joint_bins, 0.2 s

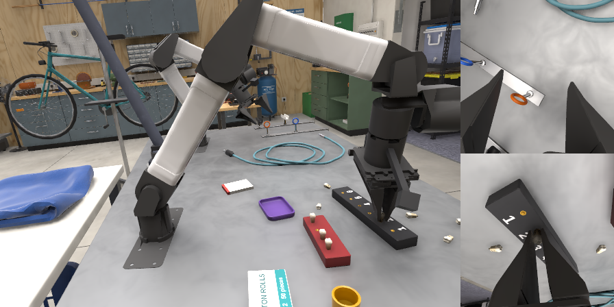R joints -5 35 76 69 76 -92, 483 -335 37, 2 25 -97, -100 6 -1, 11. L joints -27 -27 144 39 64 91, 318 302 95, 53 -22 -82, -81 -42 -41, 75. Camera 257 -786 326, -7 94 -32, 100 4 -9

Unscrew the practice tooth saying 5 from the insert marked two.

127 132 122 141 128 90 80 128 128 128 128 128 128 255
